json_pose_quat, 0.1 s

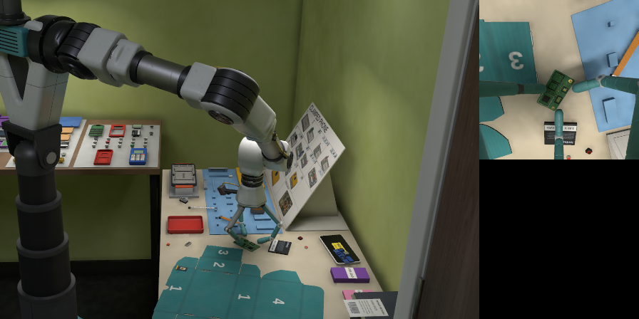R 316 -496 787, 0 1 -100, 99 -13 0, 48, tips 0 -30 167, 27 15 168, -27 15 168. Base. Camera -912 -1261 1677, 77 50 -39, 56 -82 4
{"arm": {"position": [0.316, -0.496, 0.787], "rotation": [0.001, -0.751, -0.660, -0.003], "gripper": 0.048, "thumb": [0.000, -0.030, 0.167], "index": [0.027, 0.015, 0.168], "middle": [-0.027, 0.015, 0.168]}, "base": [0.000, 0.000, 0.000]}

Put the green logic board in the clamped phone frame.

{"arm": {"position": [0.316, -0.496, 0.780], "rotation": [-0.002, -0.748, -0.663, -0.003]}}
